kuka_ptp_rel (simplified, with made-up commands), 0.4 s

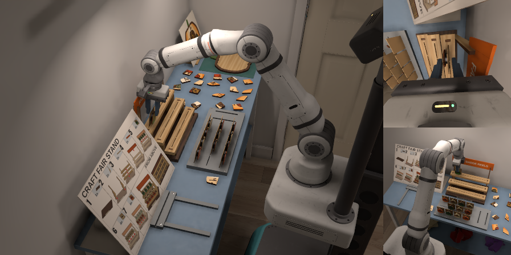R joints -4 32 86 -1 58 -93, 664 43 971, 8 0 -100, 99 13 8, 23. Torso joints 440. Camera 1 1181 2010, 31 -69 -65, -92 -40 -1

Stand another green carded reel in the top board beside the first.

PTP_REL {A1 -0.04, A2 -0.53, A3 -0.24, A4 0.00, A5 0.74, A6 0.04}
GRIP(25.6)
